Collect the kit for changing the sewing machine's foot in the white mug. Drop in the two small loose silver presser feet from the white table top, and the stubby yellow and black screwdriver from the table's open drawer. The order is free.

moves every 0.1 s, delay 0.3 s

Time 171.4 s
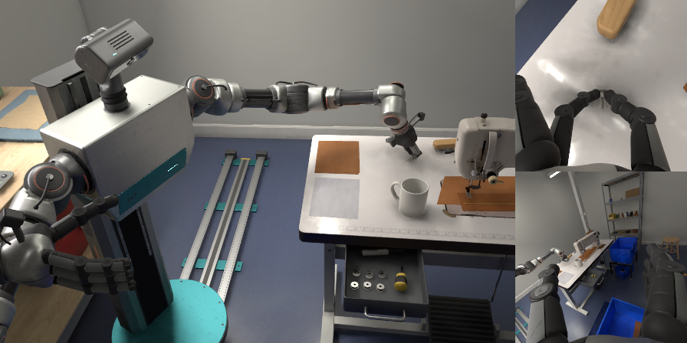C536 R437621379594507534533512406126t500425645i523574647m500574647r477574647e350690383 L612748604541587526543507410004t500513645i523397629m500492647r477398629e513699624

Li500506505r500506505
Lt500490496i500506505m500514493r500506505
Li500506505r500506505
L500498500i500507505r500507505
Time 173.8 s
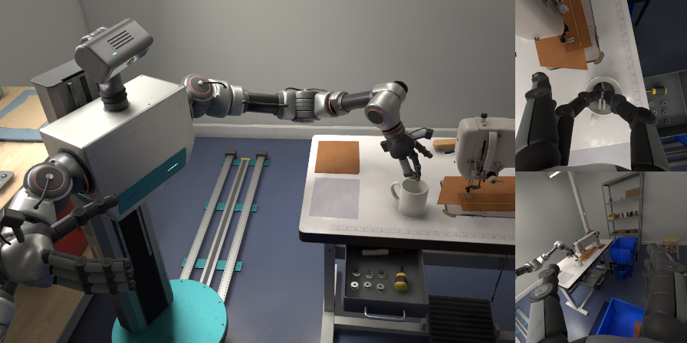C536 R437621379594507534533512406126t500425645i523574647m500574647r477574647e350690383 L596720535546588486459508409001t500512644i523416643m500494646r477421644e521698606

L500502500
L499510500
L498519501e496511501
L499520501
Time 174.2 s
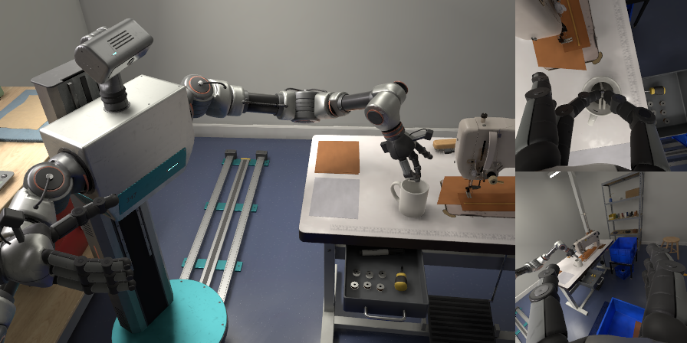C536 R437621379594507534533512406126t500425645i523574647m500574647r477574647e350690383 L596720535546588486459507409001t500512644i523416643m500494646r477421644e521698606

L500515500
L500508500
hold
hold
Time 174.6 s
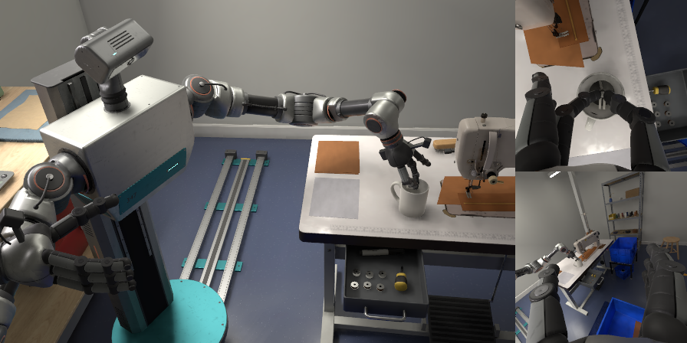C536 R437621379594507534533512406126t500425645i523574647m500574647r477574647e350690383 L596728535546588486459507409001t500512644i523416643m500494646r477421644e520702606

hold
L500499501t500493497i500496498m500511495r500501501
Lt500498499i500499499m500504498r500501500
L499499500t500501500i500501500m500499500r500500499
Lt500501500m500499500r500499500
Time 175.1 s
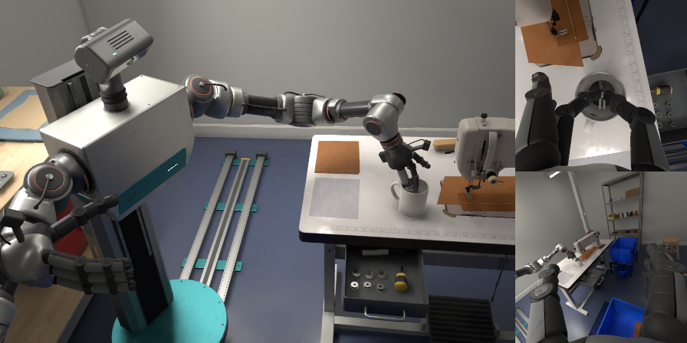C536 R437621379594507534533512406126t500425645i523574647m500574647r477574647e350690383 L596729535546588486459507409001t500512644i523416643m500494646r477421644e519702607

Lt500502500m500499500r500499500
Lt500503500i500498500m500498500
Lt500505500i500496498m500494500r500496498
Lt500504500i500493496r500492496
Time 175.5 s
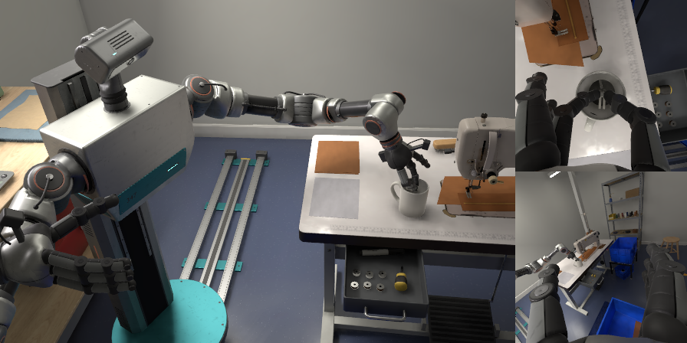C536 R437621379594507534533512406126t500425645i523574647m500574647r477574647e350690383 L595729535546588486459507409004t500513644i523416643m500491646r477421644e519702607

Lt500501500i500489493m500495500r500486492
Li500490493r500485490
Lr500487491
L500498500500501500500t500503500i500496496m500496500r500490493
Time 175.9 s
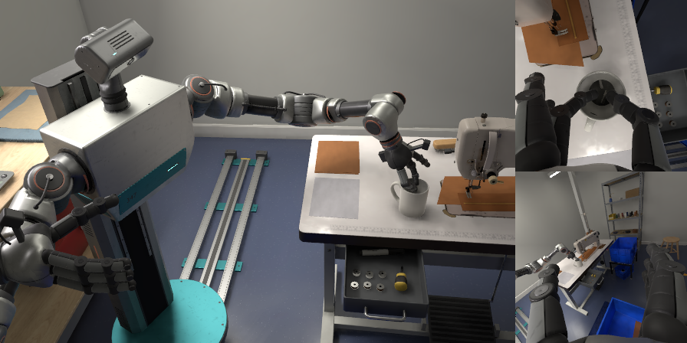C536 R437621379594507534533512406126t500425645i523574647m500574647r477574647e350690383 L595729535546588486459507409012t500517644i523412641m500487646r477417643e519702607

L500487499502504500500t500509500i500496496m500491500r500494495
L499477495504508501500t500514500m500486500
L494479480506514501500t500512500i500492493m500488500r500498498
L489488466508518501500
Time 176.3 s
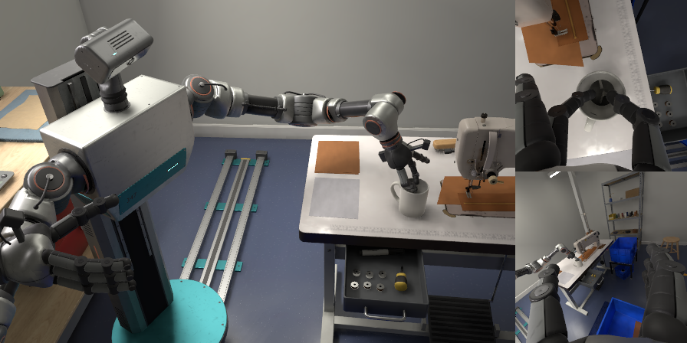C536 R437621379594507534533512406126t500425645i523574647m500574647r477574647e350690383 L595728535546588485458507409016t500517644i523403634m500484646r477400632e519702607

L487499461509521501500
L487509461510523501500
L488514463510524501500
L488517465510524502500i500498498r500497497
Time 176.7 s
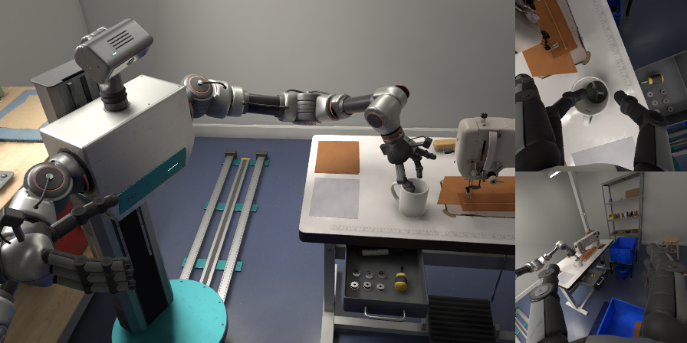C536 R437621379594507534533512406126t500425645i523574647m500574647r477574647e350690383 L592720527542589485441514420042t500530645i523401632m500471646r477400632e523697600

L488519466510524502500e502503469
L489520466510524501500
L489523468510524501500
L490525469510524501500
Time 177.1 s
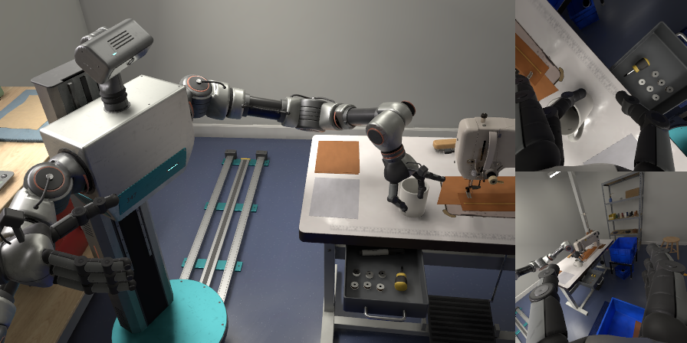C536 R437621379594507534533512406126t500425645i523574647m500574647r477574647e350690383 L586726511535593485417523450044t500532645i523398630m500470646r477399631e525697588

L490527470509523501500
L490530471509521501500
L492531475508518501500
L494529481506515501500
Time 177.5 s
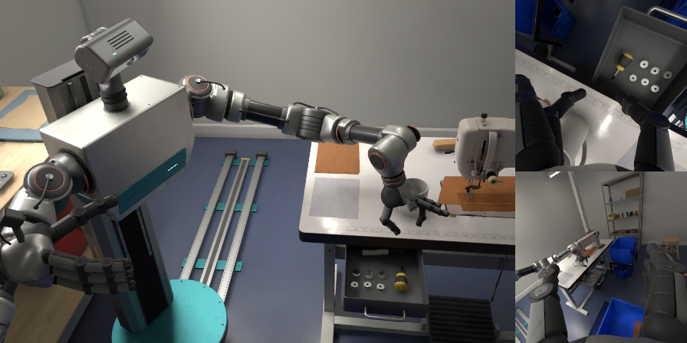C536 R437621379594507534533512406126t500425645i523574647m500574647r477574647e350690383 L581736496528595489404526488045t500532644i523399631m500470646r477400631e525698574

L496525488504511500500
L497520494502507500500
L499511498501503500500
hold
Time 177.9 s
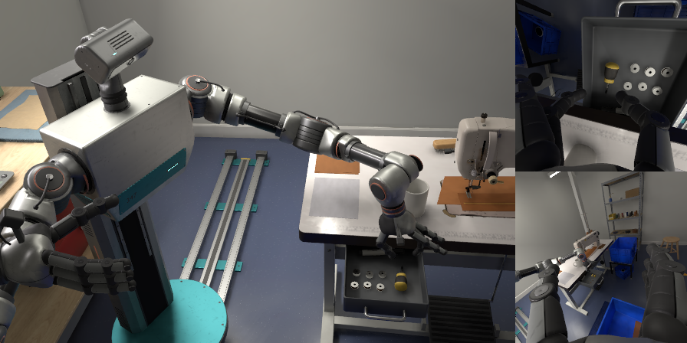C536 R437621379594507534533512406126t500425645i523574647m500574647r477574647e350690383 L578748486524597493404525516045t500532645i523399631m500470646r477400631e523699561

hold
hold
L500509500
L500519499500499500500
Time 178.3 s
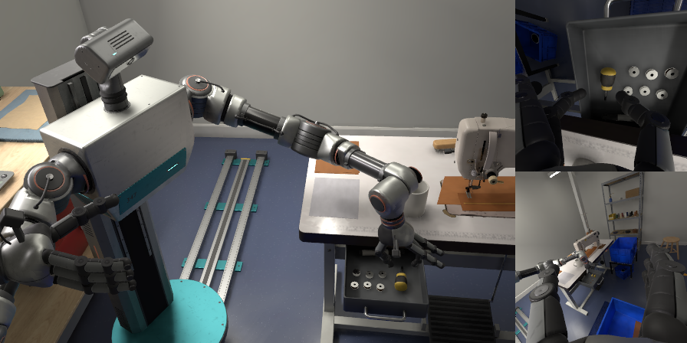C536 R437621379594507534533512406126t500425645i523574647m500574647r477574647e350690383 L577756484523597494406524526045t500532645i523399631m500470646r477400631e522700559

L499525498
L500526499499498500500e494513495
L500523499
L499520500
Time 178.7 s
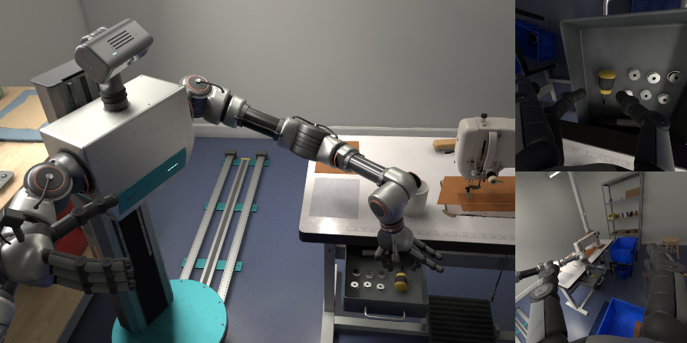C536 R437621379594507534533512406126t500425645i523574647m500574647r477574647e350690383 L577761483523597494406524525045t500532644i523399631m500470646r477400631e521701558

L500514500
L500510500
L501505500
hold
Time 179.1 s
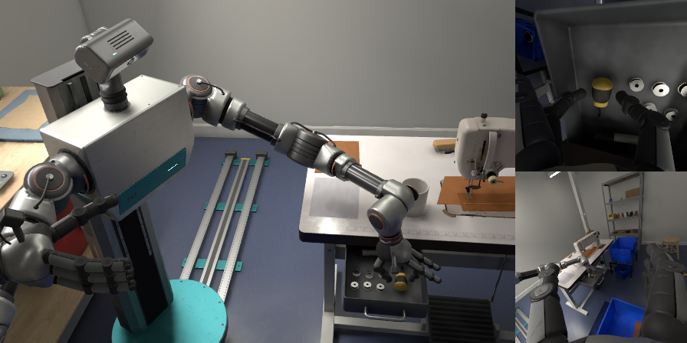C536 R437621379594507534533512406126t500425645i523574647m500574647r477574647e350690383 L577771483523597494406524523045t500532644i523399631m500470646r477400631e519706556

L500500500
hold
Lt500498500i500498498m500502500r500498498
Lt500496500m500505500
hold
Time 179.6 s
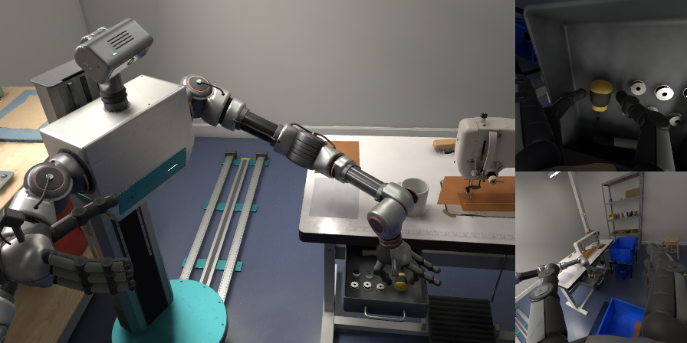C536 R437621379594507534533512406126t500425645i523574647m500574647r477574647e350690383 L577773483523597494406524523044t500532644i523399631m500470646r477400631e518707556

Lt500496500i500498498m500505500
Lt500496500m500504500
Lt500496500m500504500
Lt500496500m500505500
Lt500500501m500501500
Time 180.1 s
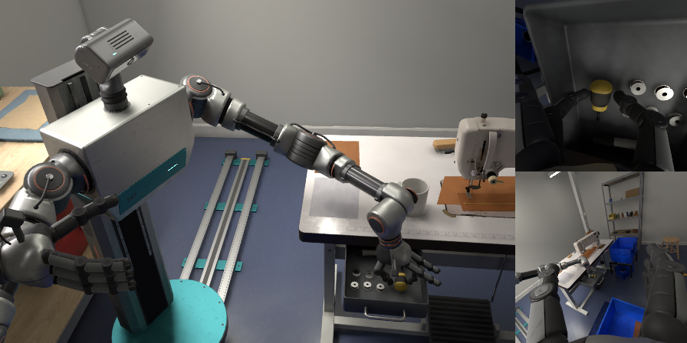C536 R437621379594507534533512406126t500425645i523574647m500574647r477574647e350690383 L577773483523597494406524523036t500528645i523400631m500474646r477400632e518707556

Lt500494499i500499499m500510497r500499499
L500500500t500488496i500502502m500520493r500502501
Lt500483494i500505504m500525490r500505504
Li500507505r500505504
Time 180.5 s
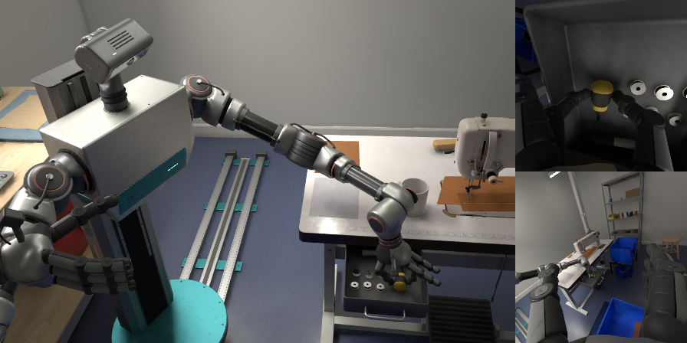C536 R437621379594507534533512406126t500425645i523574647m500574647r477574647e350690383 L577773483523597494406524523032t500526645i523400632m500477647r477400632e518707556

Lt500483494i500507505m500525490r500504503
Li500507505r500503502
Li500507504
L500498500
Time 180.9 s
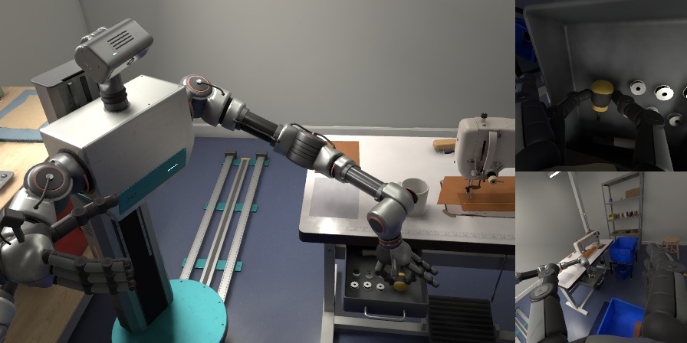C536 R437621379594507534533512406126t500425645i523574647m500574647r477574647e350690383 L577773483523597494406524523028t500524644i523405636m500479646r477407637e518707556

L497488501498498500500i500504502r500502501
L495476502495496499500i500505503r500503502
L493464503491493498500i500506503r500504502
L491455504487489499500
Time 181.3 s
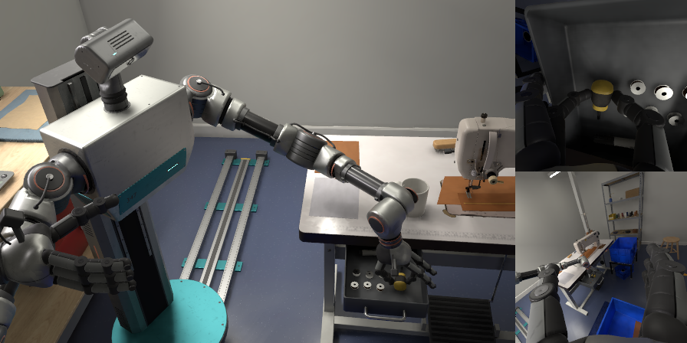C536 R437621379594507534533512406126t500425645i523574647m500574647r477574647e350690383 L576772483523597494406524523028t500524644i523414641m500479646r477410639e518707556

L491451506484487499500e503502536
L491450508482486498500i500502501r500504502e501504536
L494451511481485498500
L496453513481484498500
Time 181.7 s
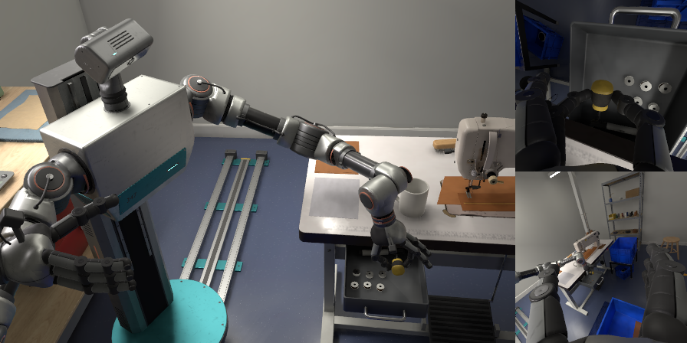C536 R437621379594507534533512406126t500425645i523574647m500574647r477574647e350690383 L573755484527594481404529506028t500524644i523420644m500479646r477415642e521706568

L498455515480484498500i500501500r500503501
L500457518480484498500
L503459521480484498500r500503501e494503532
L506461525480484497500e492504531
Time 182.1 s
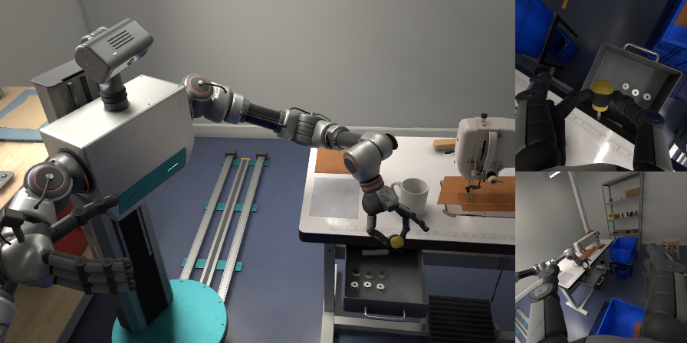C536 R437621379594507534533512406126t500425645i523574647m500574647r477574647e350690383 L571735488536586465407530478028t500524644i523421645m500479646r477418643e521707584

L511464530481484497500
L515467534482485498500
L520473539483486498500
L524479543485488498500
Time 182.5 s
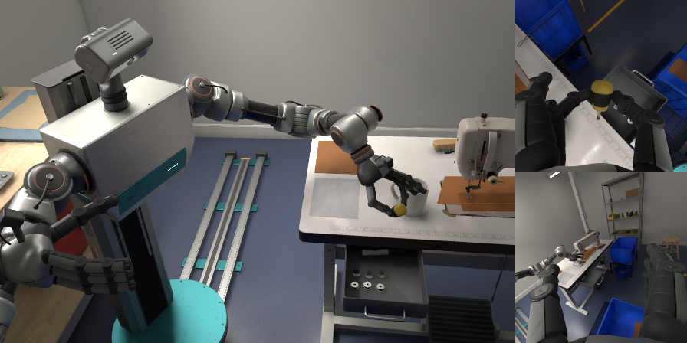C536 R437621379594507534533512406126t500425645i523574647m500574647r477574647e350690383 L573714499551569449419520445028t500524644i523422645m500479646r477421645e519708599

L527487545489492498500
L530495546493495499500e487495530
L529504541
L525510534
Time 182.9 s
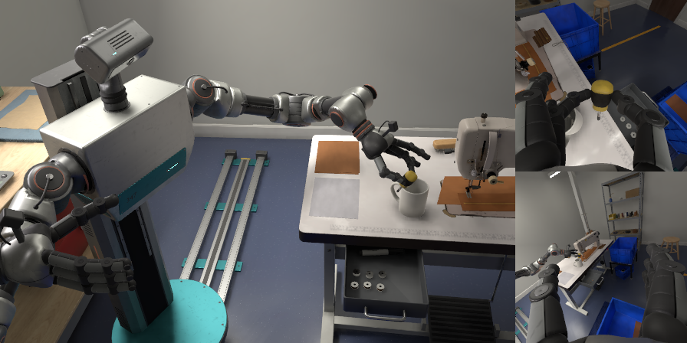C536 R437621379594507534533512406126t500425645i523574647m500574647r477574647e350690383 L583703517563555445432505427028t500524644i523422645m500479646r477421645e514706615

L517514524
L510516515
L505510507500499499500
hold
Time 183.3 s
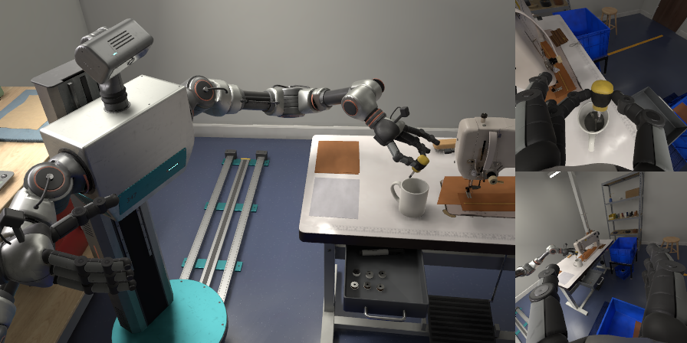C536 R437621379594507534533512406126t500425645i523574647m500574647r477574647e350690383 L595705534565552445434502425028t500524644i523422645m500479646r477421645e510704626

hold
hold
L500509500
L500518501
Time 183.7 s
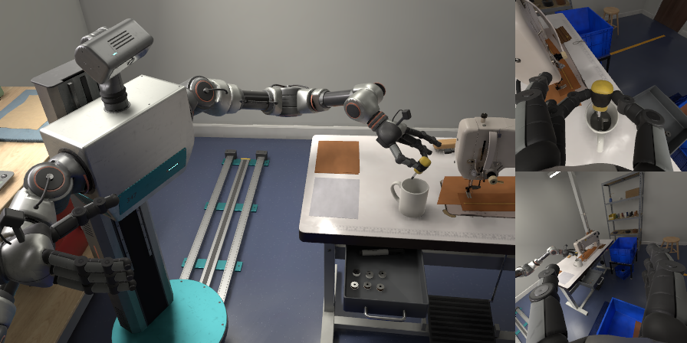C536 R437621379594507534533512406126t500425645i523574647m500574647r477574647e350690383 L597709536566552445435503424028t500524644i523422645m500479646r477421645e508704629

L499524501
L499525500
L500523500
L500520500
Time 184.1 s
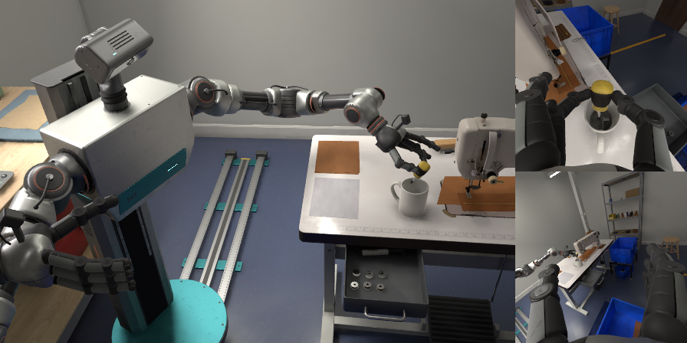C536 R437621379594507534533512406126t500425645i523574647m500574647r477574647e350690383 L597713536566552445435503424028t500524644i523422645m500479646r477421645e507706629

L500515500
L500511500
L500506500
hold
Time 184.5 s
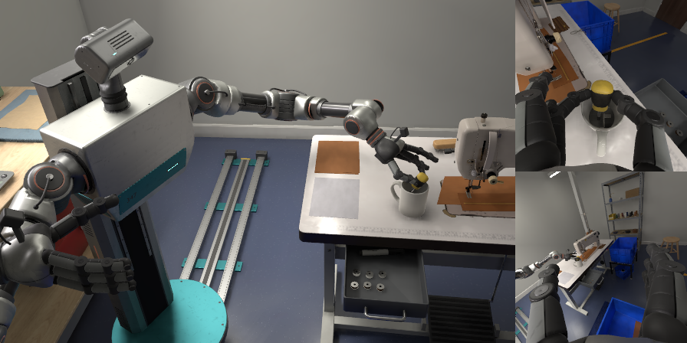C536 R437621379594507534533512406126t500425645i523574647m500574647r477574647e350690383 L597724537566552445435503424028t500524644i523422645m500479646r477421645e505709630

hold
L499499500t500487496m500519493
Lt500496499m500507498
Lt500501500m500499500
Lt500501500m500499500
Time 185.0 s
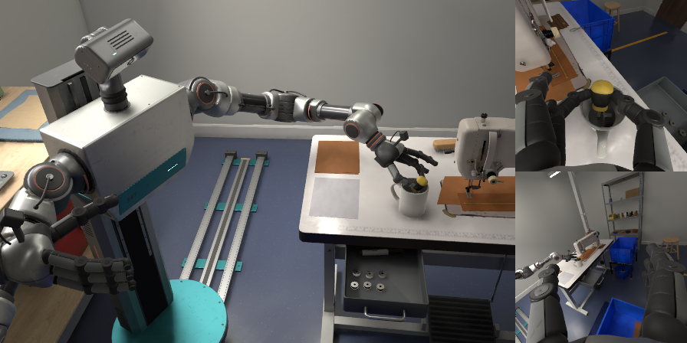C536 R437621379594507534533512406126t500425645i523574647m500574647r477574647e350690383 L597726537566552445435503424028t500524644i523422645m500479646r477421645e504710630

Lt500502500m500499500
Lt500502500m500499500
Lt500506500i500495498m500494500r500496498
L499493501501500501500t500505500i500487493m500495500r500487493
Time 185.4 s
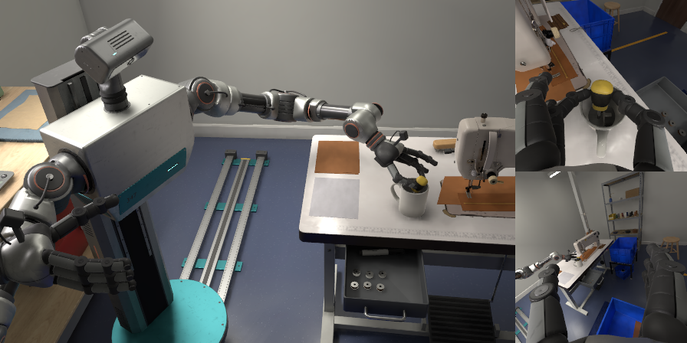C536 R437621379594507534533512406126t500425645i523574647m500574647r477574647e350690383 L597726537566552445435503424032t500526645i523422645m500476647r477421645e504710630

L498480501503499502500t500510500i500486492m500490500r500483490e506493497
L492468501505498504500t500513500i500487491m500487500r500484490
L481460504508498506500t500517500i500488492m500483500r500489492
L473459506509498506500t500519500i500490492m500482500r500493494
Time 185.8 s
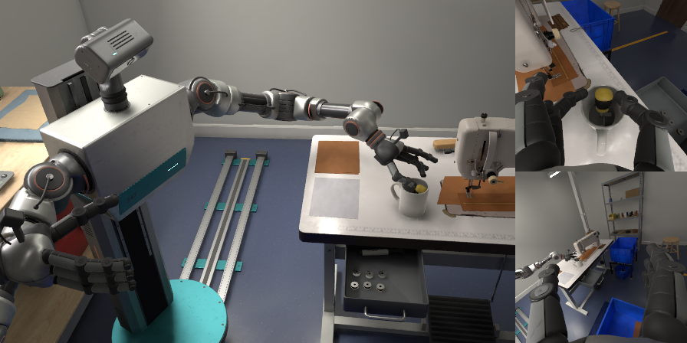C536 R437621379594507534533512406126t500425645i523574647m500574647r477574647e350690383 L597723537566553446435503424041t500531645i523414641m500472647r477414641e504709630

L471464507508497506500i500493495m500486500
L474471507507498505500r500496496
L481478505505499504500i500496497r500496496
L488485502i500497497
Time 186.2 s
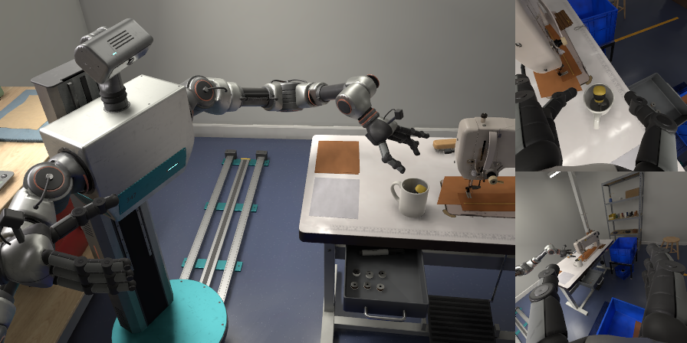C536 R437621379594507534533512406126t500425645i523574647m500574647r477574647e350690383 L588707539563563455438507422078t500548645i523400631m500453647r477402633e508701630

L495493501501500501500i500499499
hold
Lr500494494
hold
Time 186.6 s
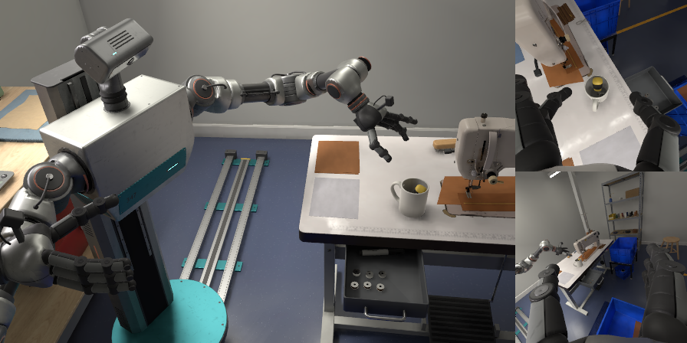C536 R437621379594507534533512406126t500425645i523574647m500574647r477574647e350690383 L580698541561568460439509421089t500554645i523398630m500447647r477402633e510694631

Lr500496496
Lr500496496
hold
Lr500496496
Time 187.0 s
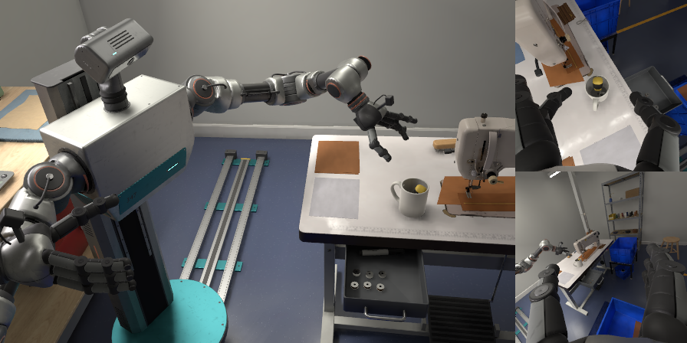C536 R437621379594507534533512406126t500425645i523574647m500574647r477574647e350690383 L580698541561569460439509422089t500554645i523398629m500447647r477401633e511694631

hold
hold
hold
Lr500496496
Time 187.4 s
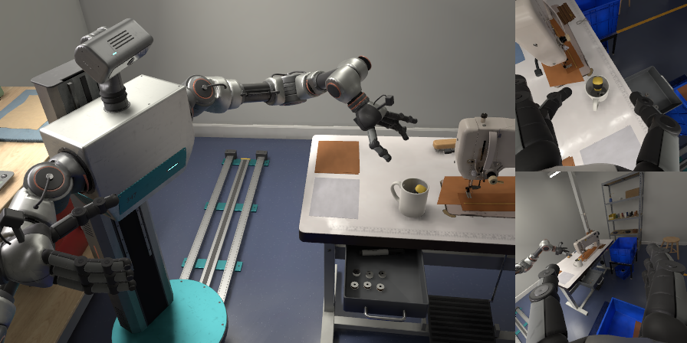C536 R437621379594507534533512406126t500425645i523574647m500574647r477574647e350690383 L580698541561569460439509422089t500554645i523398629m500447647r477402633e511694631

hold
hold
hold
Lr500496496
hold
hold
hold
Lr500496496
hold
hold
hold
Lr500496496
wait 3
Lr500496497
hold
hold
Lr500496496
hold
Lr500496497
Lr500498498
done
